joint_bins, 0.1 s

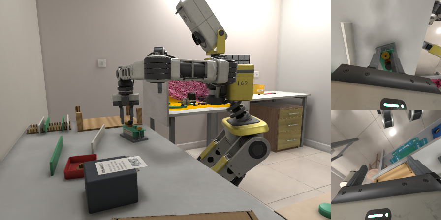R joints 100 52 -76 130 -71 103 -99, 309 -171 915, 0 0 -100, 0 100 0, 110. L joints 94 34 -95 98 -87 87 -23, 452 126 806, -1 0 -100, -100 -7 1, 29. Torso joints 261. Base. Camera 284 1124 1022, 0 -99 -17, -100 1 -2

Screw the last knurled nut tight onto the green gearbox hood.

128 128 128 128 128 128 128 255 128 128 128 127 128 128 170 81 128 128 128 128
